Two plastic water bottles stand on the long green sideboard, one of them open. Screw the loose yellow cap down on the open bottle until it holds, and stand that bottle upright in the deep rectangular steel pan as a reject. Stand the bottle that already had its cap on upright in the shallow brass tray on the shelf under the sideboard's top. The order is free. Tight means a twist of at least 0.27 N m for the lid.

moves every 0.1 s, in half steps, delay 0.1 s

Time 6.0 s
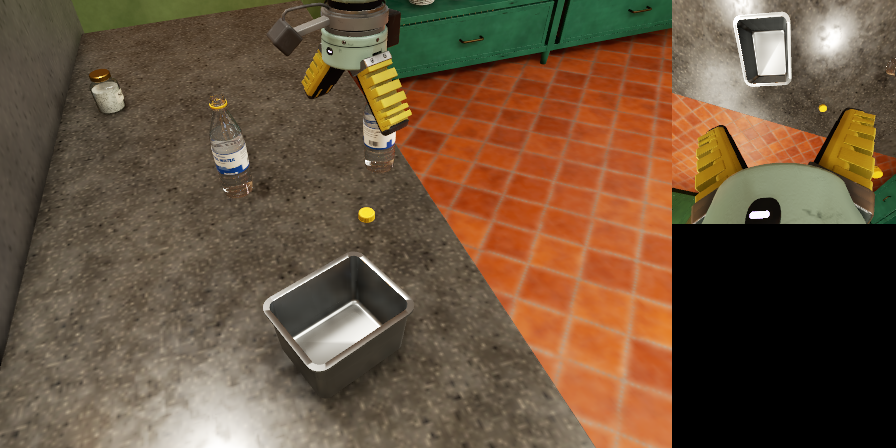C543 R500578380496600492433503574087e542533381

hold
R496500505499502502500
R490502514500506506500
R479504531501514517500
R468508549503522528500
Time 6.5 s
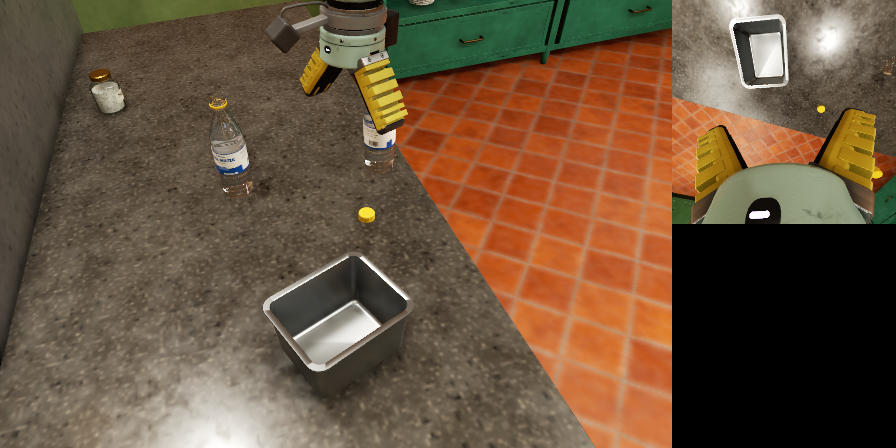C543 R499578382493599493435501576087e542533382

R453510570500528535500
R443512584499532541500e511540534
R432508593493536546500e505540543
R431508591490534545500e500536546
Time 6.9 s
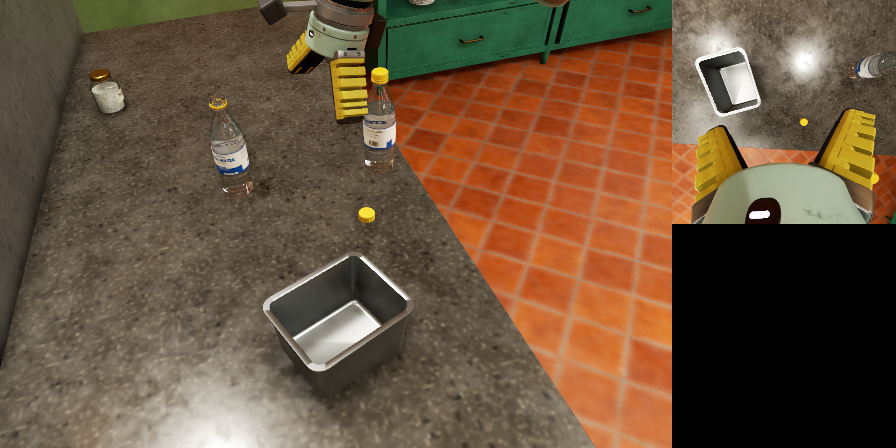C543 R489580396467594496454487588087e544538386

R427506590486532544500e490536551
R425502589484530543500e483534553
R430502593482530543500e484530551
R438500597483528545500
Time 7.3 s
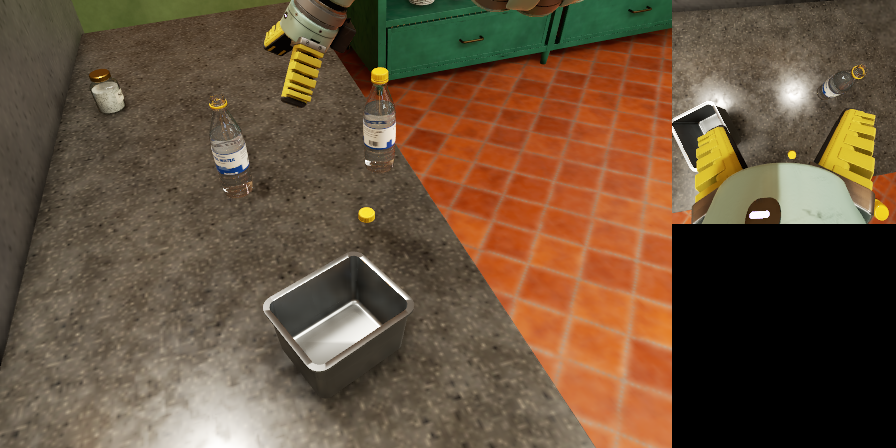C543 R474581414441581498478487597087e542545396

R449502600484528550500
R458500607487528553500
R467500603488526551500e509554558
R476502593489522547500
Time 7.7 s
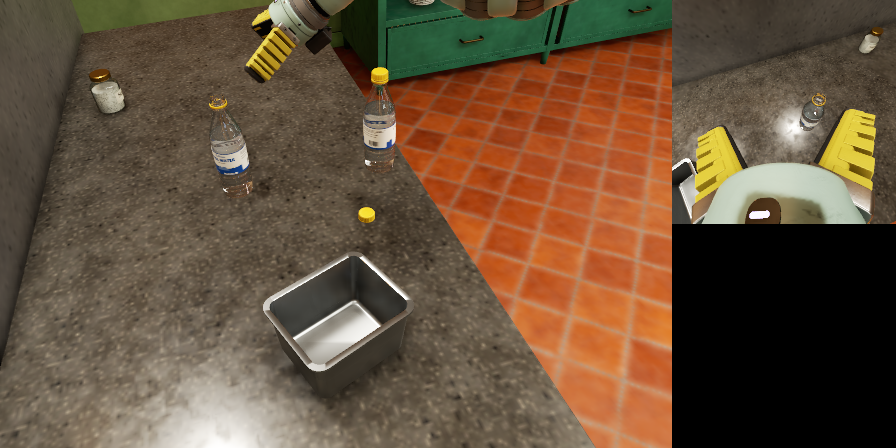C543 R464581434418557504500493600087e540551406

R484502572492516537500
R490502549495510526500
R497500526496506515500
hold
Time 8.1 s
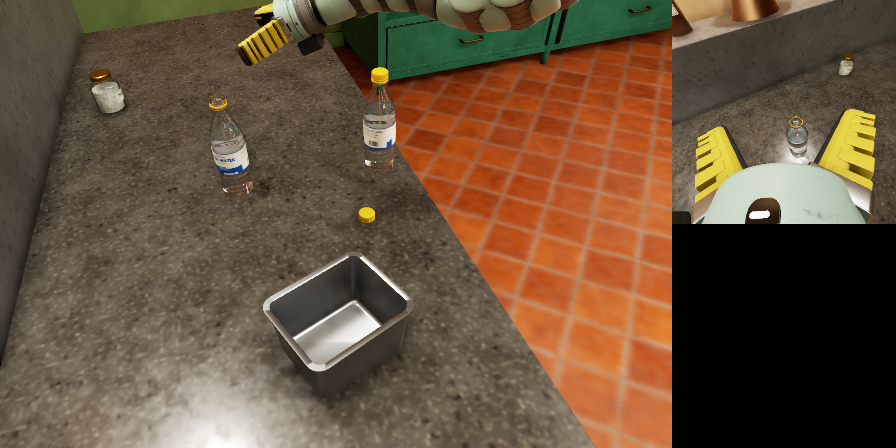C543 R461582447408538510511499599087e541561417

hold
R498500499
hold
hold
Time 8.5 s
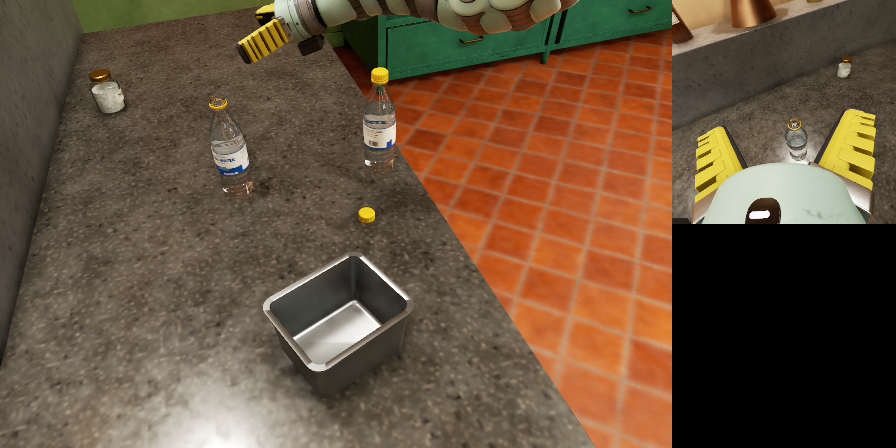C543 R461582448407536511512500599087e542562418

hold
R500504500
R500514500e501514502
R502526501e502528501
R502538501e500540500
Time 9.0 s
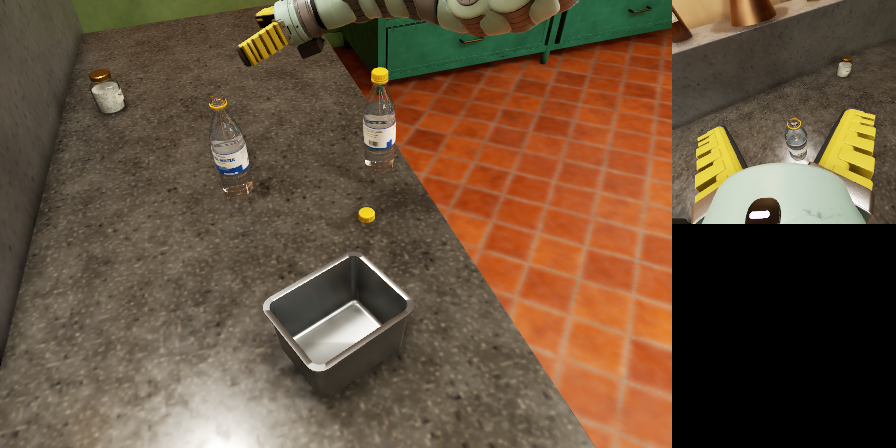C543 R461584448407536511512500599087e542563418

R500548500e502546501
R498556499e501550504
R500552500e501548502
R502546501e502546501
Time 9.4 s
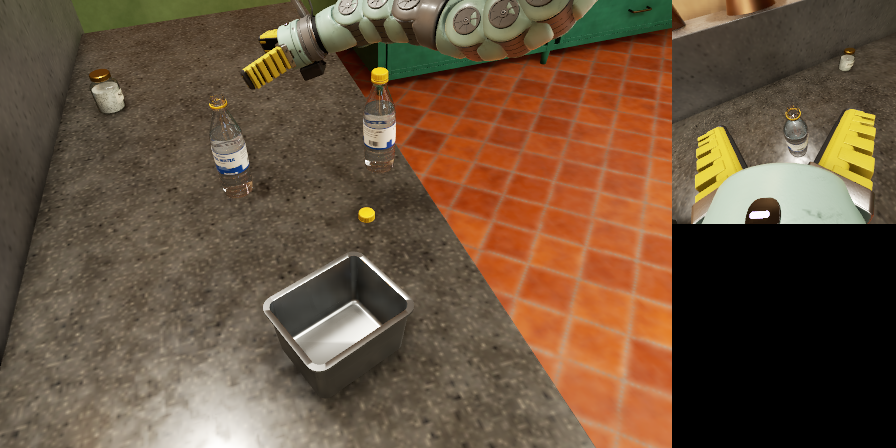C543 R461594448407536511512500599087e542572418

R502542501e500544500
R500544500e500544500
R499542502e498542499
R499542502e498544499
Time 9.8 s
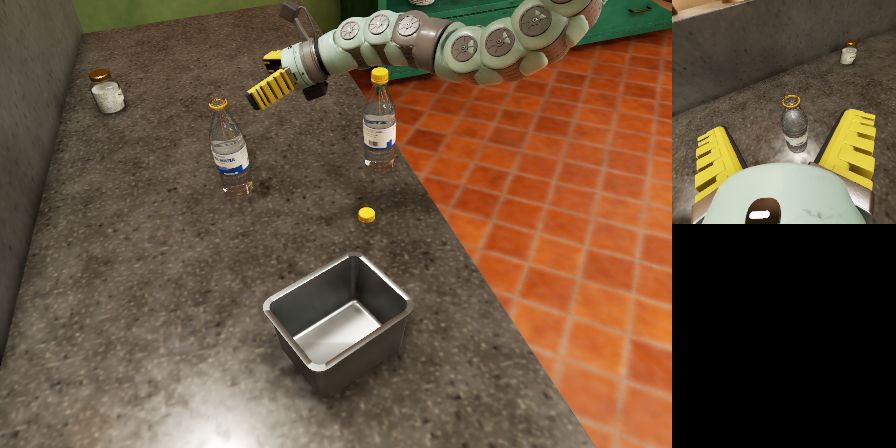C543 R461603448407536511512500599087e543581418

R500546500e500546500
R501546498e500546500
R500544500e500544500
R500542500e500544500
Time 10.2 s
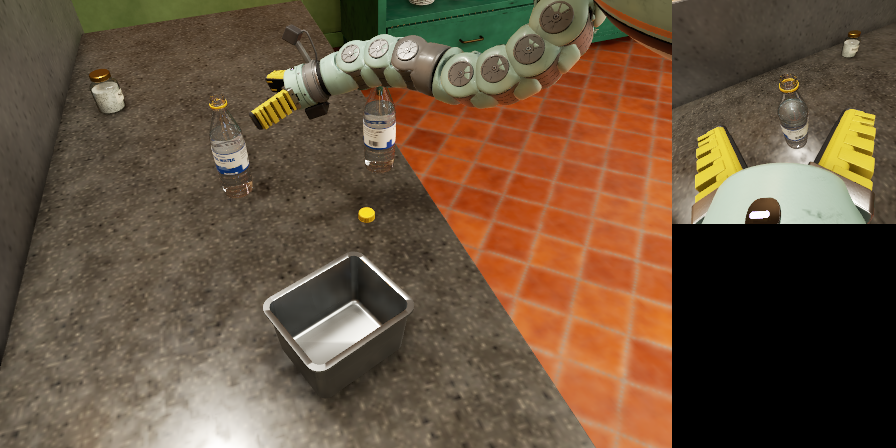C543 R461612448407536511512500599087e543590418

R500544500e500544500
R500544500e500544500
R500536500e499540498
R500524500e497530495
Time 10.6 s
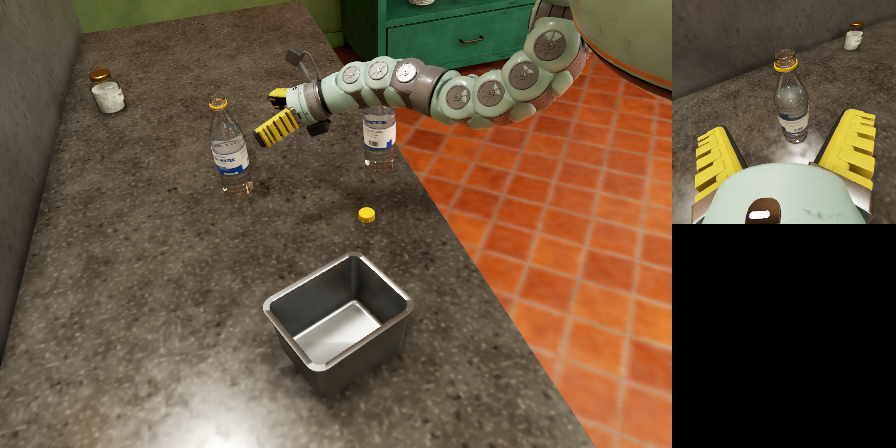C543 R461621448407536511512500599087e543599418

hold
hold
hold
hold
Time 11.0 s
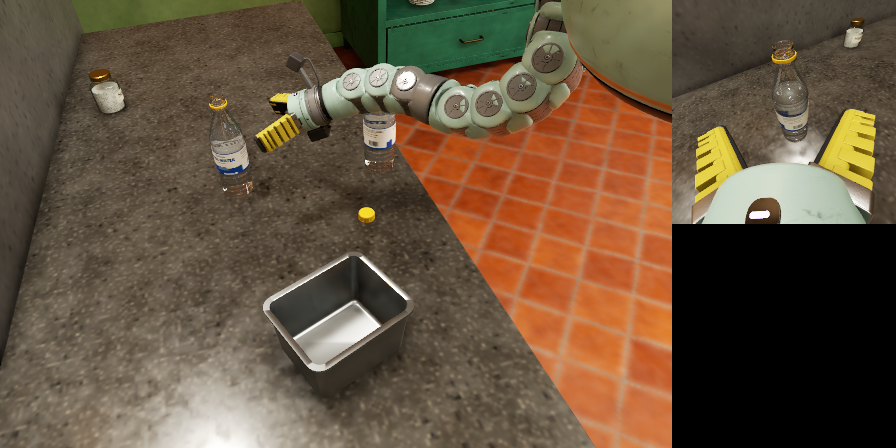C543 R461622448407536511512500599087e542603418

R500502500
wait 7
R495504503
R490508506
R478512511
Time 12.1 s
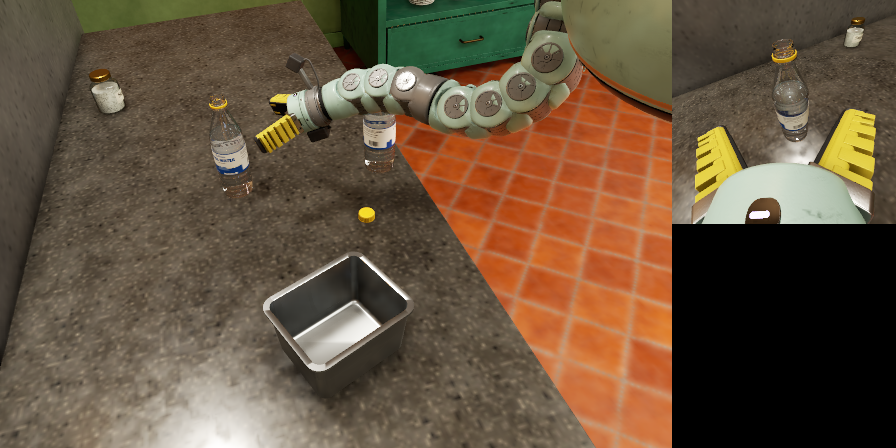C543 R460623448407536511512500599087e542603418

R469518514
R458524515
R450526515
R447528512
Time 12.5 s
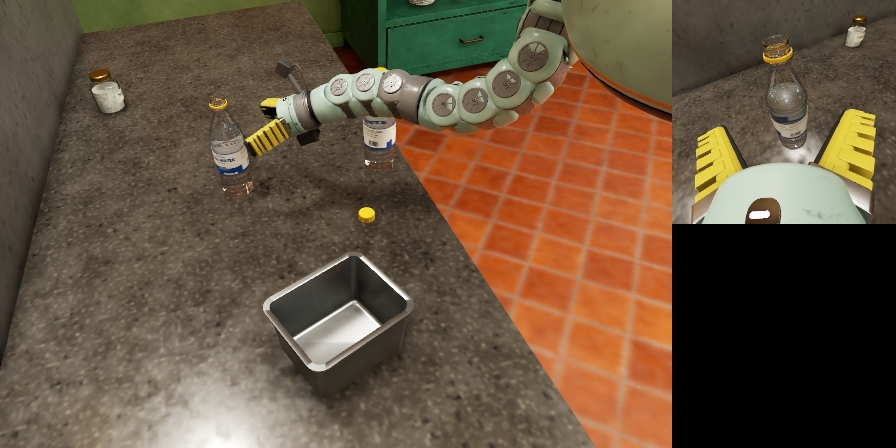C543 R454626450407536511512500599087e538604424

R446528508
R453524505
R460520503501500498500
R474516505
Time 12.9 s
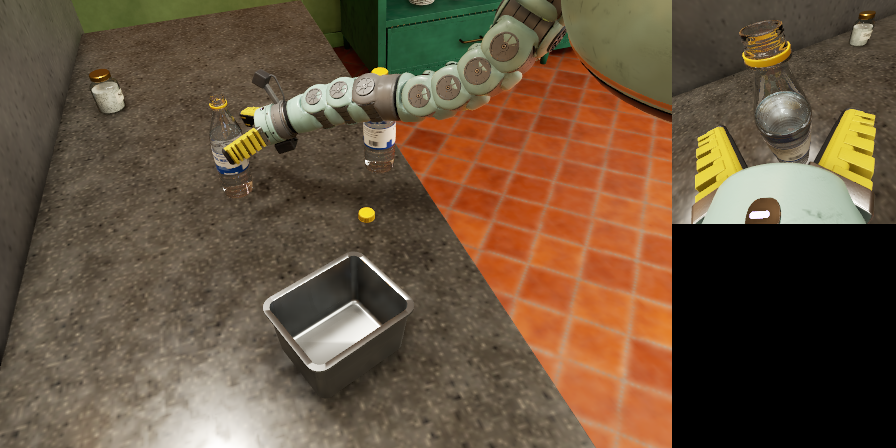C543 R443631452407535511511500599087e529603433

R482512503
hold
hold
hold
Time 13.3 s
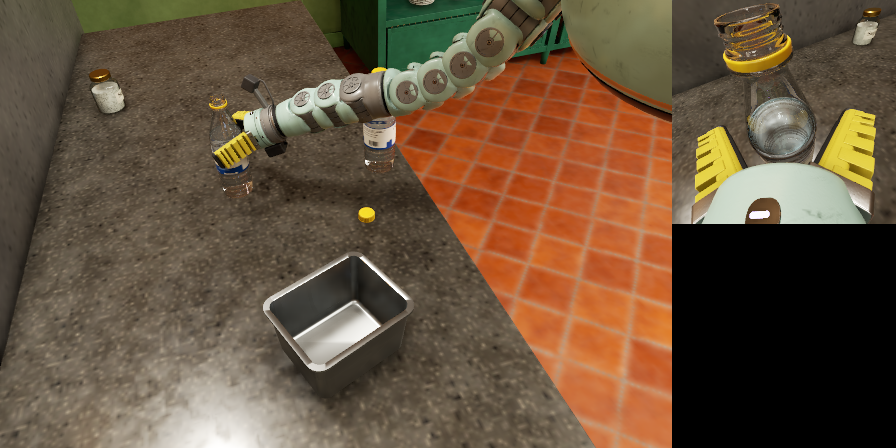C543 R439634453407536511511500599087e525602437

R498500499500500500460
R498500499500500500460
R500500500500500500460
R500500500500500500460
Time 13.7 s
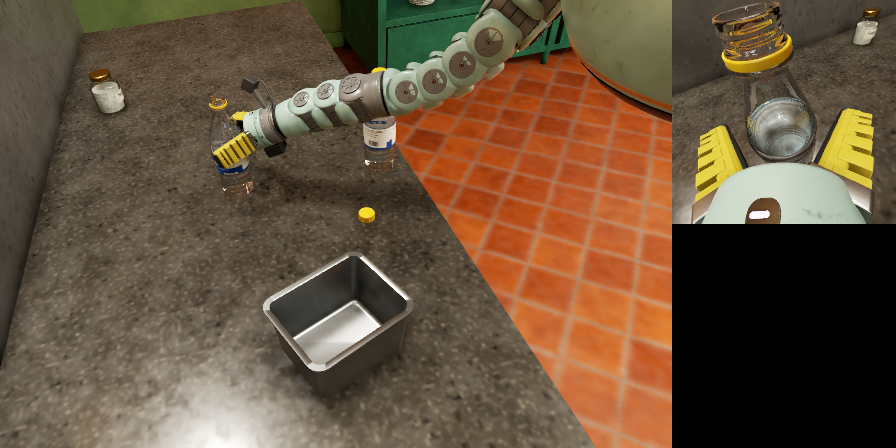C543 R439634453407536511511500599082e525602437

R500500500500500500460
R500500500500500500460
R500500500500500500460
R500500500500500500490
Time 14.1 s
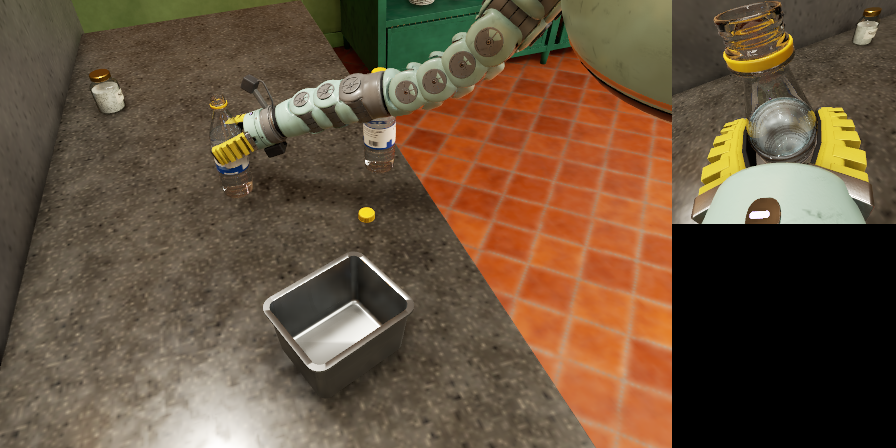C543 R439634453407536511511500599060e525602437

R500500500500500500490
R500500500500500500490
hold
hold
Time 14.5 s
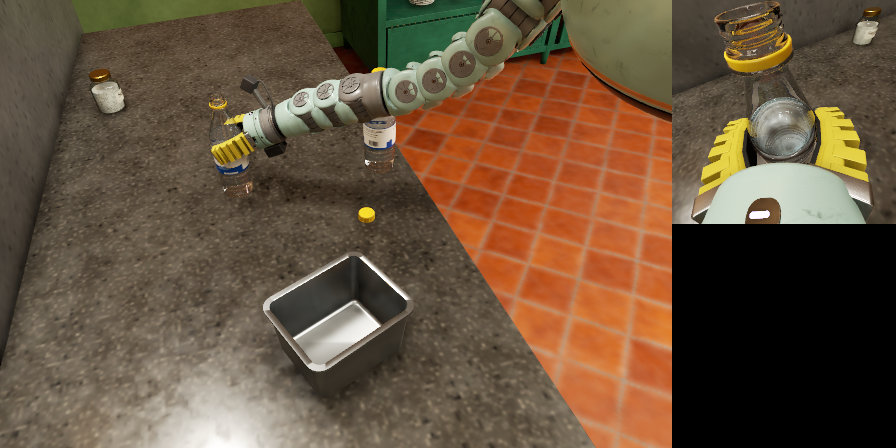C543 R439634453407536511511500599057e525602437

R502500501
hold
hold
R499496502
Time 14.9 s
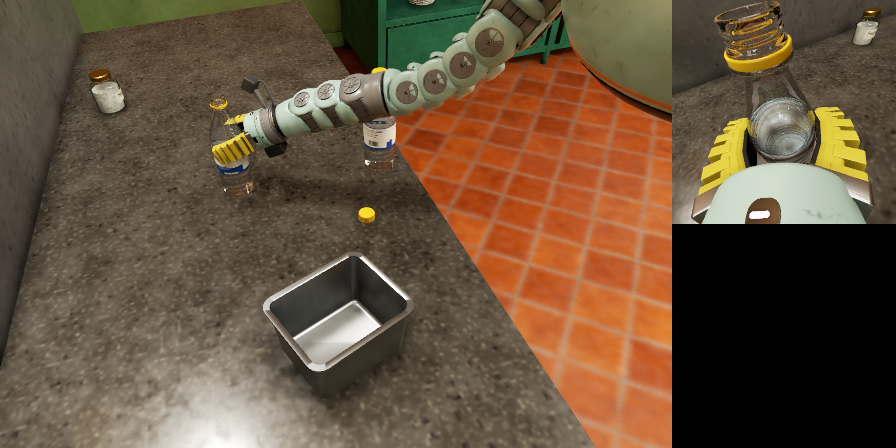C543 R439634453407536511511500599057e525602437

R500492500
R500480500
R499468498
R501456496
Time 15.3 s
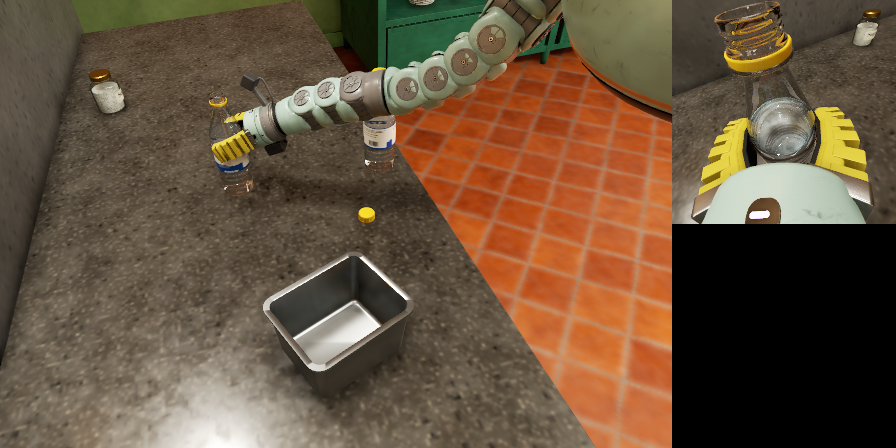C543 R439631453407536511511500599057e525601436

R510452488
R525470476499498502500
R542498456500496500500e539520442
R547504436501494502500e546522434
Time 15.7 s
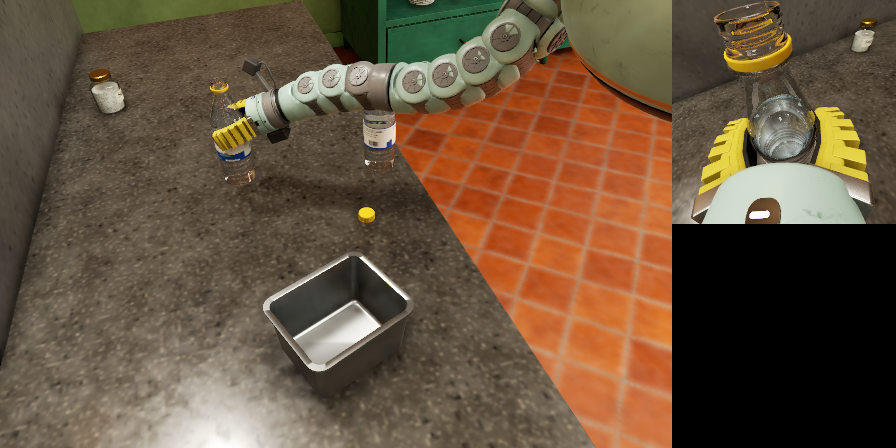C543 R443625450408537510511500599057e527598429

R545490429501494502500e545508429
R542480433499494502500e542494431
R541482435499492502500e540492439
R538504446
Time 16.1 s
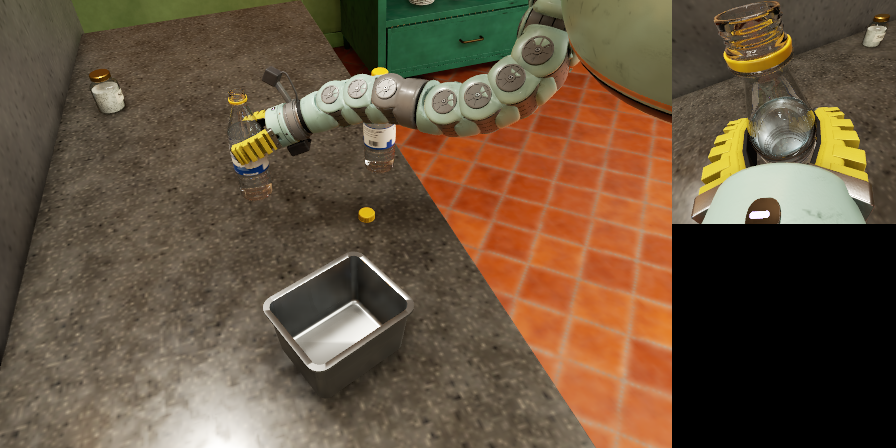C543 R453623436407537506507500600057e536600415

R528524458501496502500
R515536475
R507536490500498500500
R502530499
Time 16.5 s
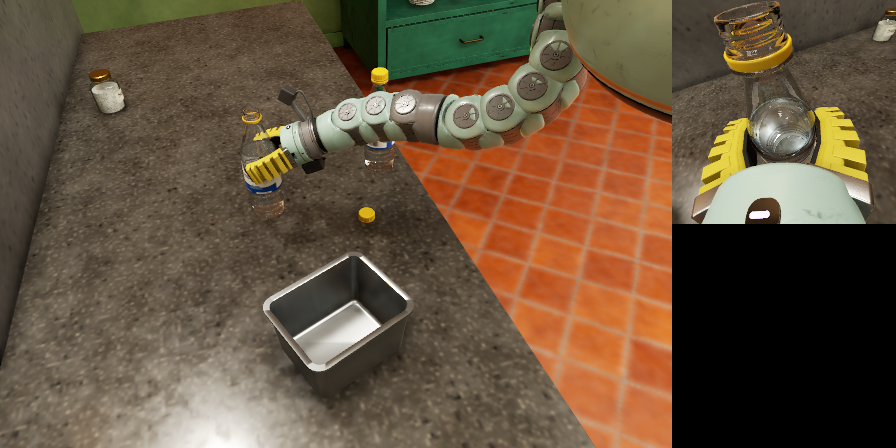C543 R458629429407536505505499600057e543602409

R502522501
R500514500
R500508500
hold
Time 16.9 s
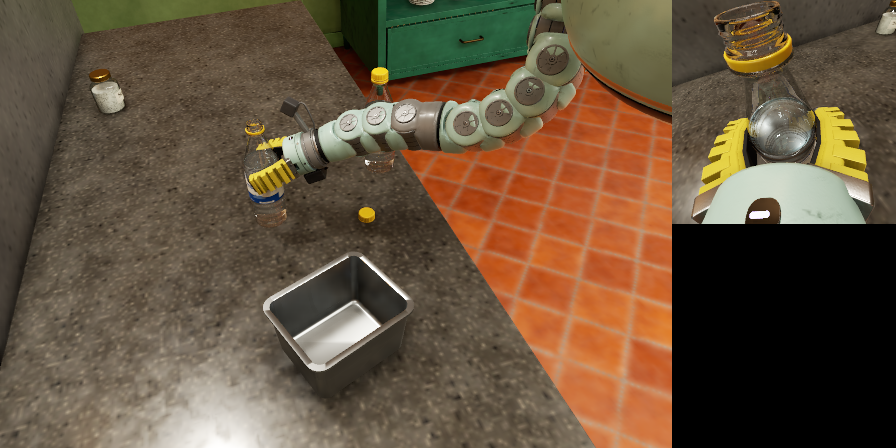C543 R459633429407536504504500600057e544606412

hold
hold
R499500502
R499504502
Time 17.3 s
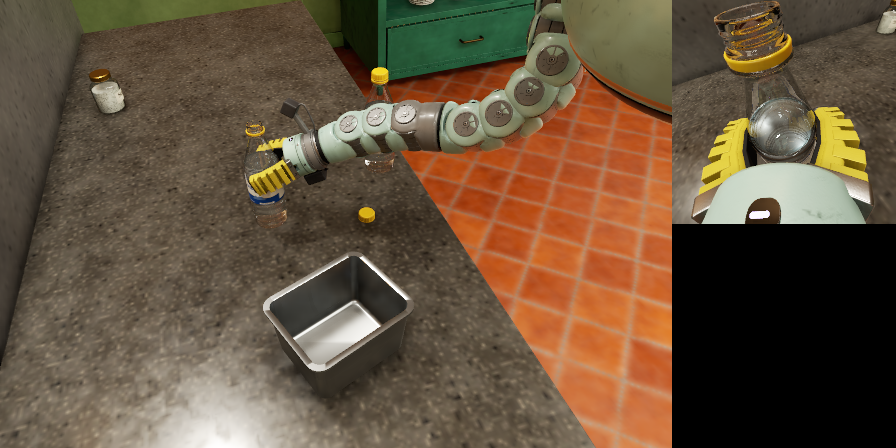C543 R459634429407536504504500600057e544606412

R499506502
R500498500
hold
hold
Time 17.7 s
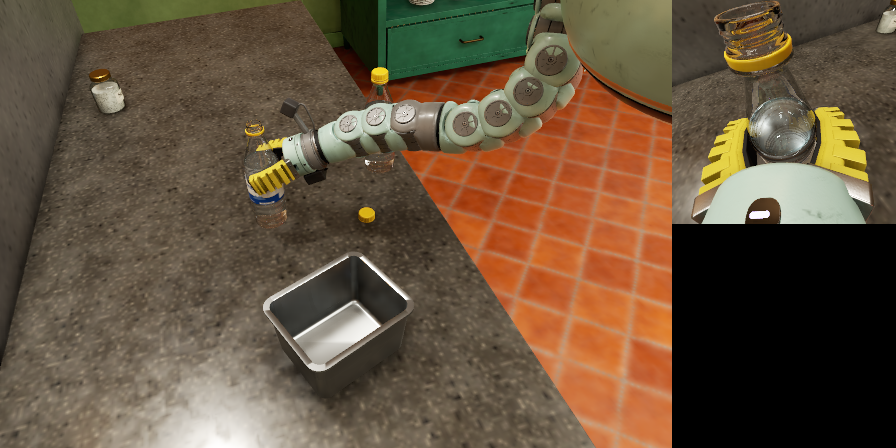C543 R459634429407536504504500600057e544606412

hold
hold
hold
R500500500500500500526
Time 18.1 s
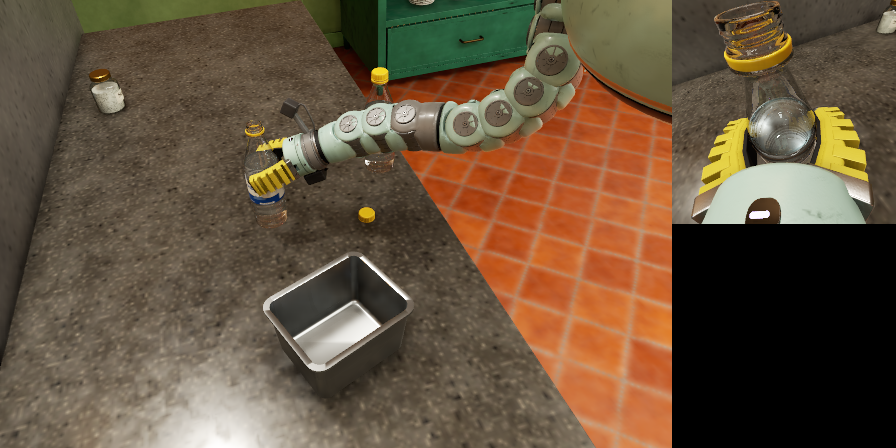C543 R459634429407536504504500600057e544606412

hold
hold
hold
hold
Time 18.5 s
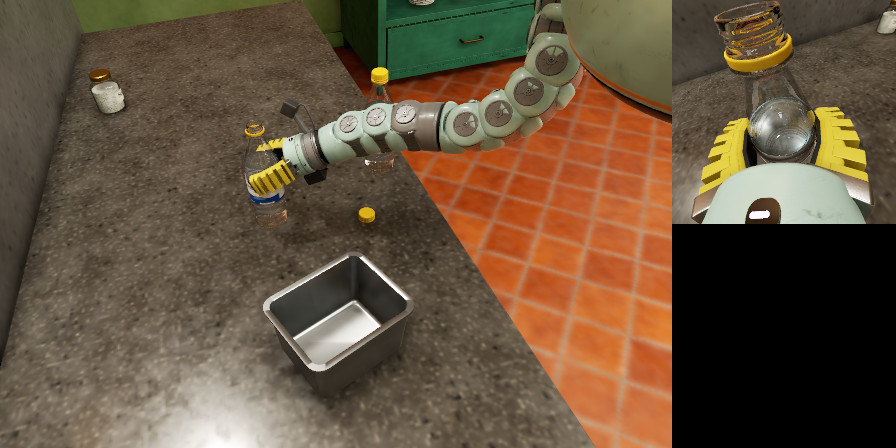C543 R459634429407536504504500600061e544606412

R500500500
hold
hold
R502500501
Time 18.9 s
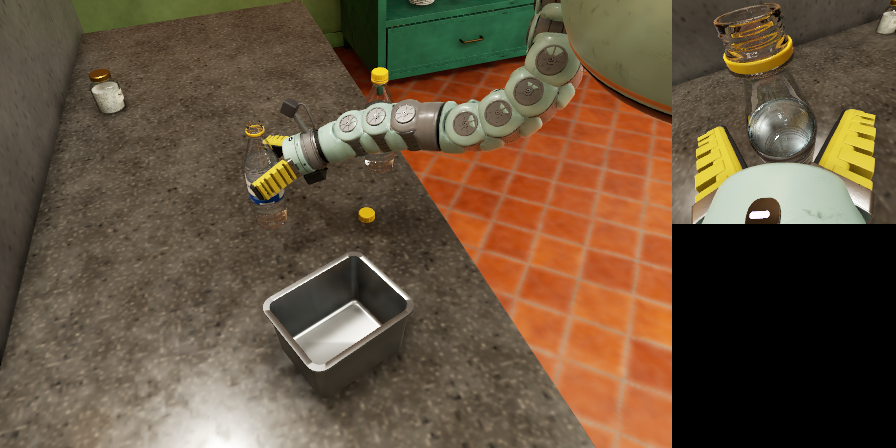C543 R458634429407536504504500600087e544606412

R508496500
R517490499
R528484497
R538478496499500502500
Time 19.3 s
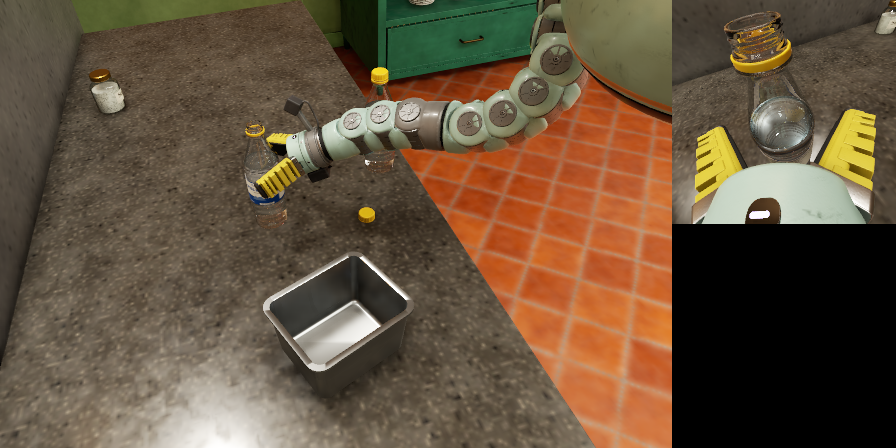C543 R461632429407537504504500600087e546606411

R549474495
R555470495
R557466495
R550476493510496494461
